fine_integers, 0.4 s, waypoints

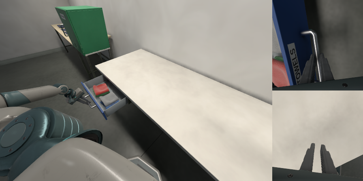R 527 -402 1002, 0 0 -100, -82 -58 0, 18. L 308 674 699, 36 -10 -93, -89 25 -37, 14. Base. Head 32 46. Camera 120 43 1369, 59 37 -72, 53 -85 0
52680,-40194,100155,-27900,14425,22,1779,30778,67377,69898,-17373,22969,-4392,1382,0,0,0,5593,8018

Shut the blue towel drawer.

52706,-40197,100165,-27885,14416,33,1779,45345,63197,69957,-17362,22921,-4467,866,3,1,0,5591,8019
